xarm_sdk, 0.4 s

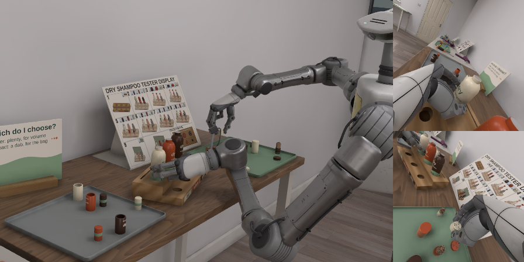R 587 -384 941, 0 -1 -100, 87 49 0, 19, tips 16 33 134, 26 69 136, 7 67 135, -11 46 61. L 673 69 926, 91 -17 -37, -18 -98 0, 38, tips 14 -24 134, 26 -77 135, 7 -78 135, -11 -46 60. Base. Camera 213 1503 1497, 23 -93 -28, -96 -26 7
right.set_servo_cartesian([586.7, -384.0, 941.4, 180.0, 0.3, 119.1])
right.set_gripper_position(153)
right.move_thumb(15.6, 32.8, 134.0)
right.move_index(26.2, 68.6, 135.5)
right.move_middle(6.9, 66.7, 135.2)
right.move_ring(-10.8, 45.8, 60.5)
left.set_servo_cartesian([673.5, 69.2, 926.0, 179.6, -68.1, -10.1])
left.set_gripper_position(310)
left.move_thumb(14.2, -23.5, 133.7)
left.move_index(25.8, -77.3, 135.3)
left.move_middle(6.6, -77.9, 134.9)
left.move_ring(-11.2, -46.3, 60.4)
base.move(0.0, 0.0, 0.0)

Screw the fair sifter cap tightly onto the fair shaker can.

right.set_servo_cartesian([608.0, -285.8, 971.9, 180.0, -0.1, 137.1])
right.set_gripper_position(31)
right.move_thumb(16.6, 48.2, 129.8)
right.move_index(24.5, 59.7, 133.0)
right.move_middle(6.6, 58.8, 132.1)
right.move_ring(-11.6, 46.1, 60.3)
left.set_servo_cartesian([673.7, 69.2, 926.0, 179.6, -68.1, -10.1])
left.set_gripper_position(189)
left.move_thumb(14.2, -40.6, 129.7)
left.move_index(25.1, -69.5, 133.6)
left.move_middle(6.9, -69.8, 132.6)
left.move_ring(-11.1, -46.0, 60.2)
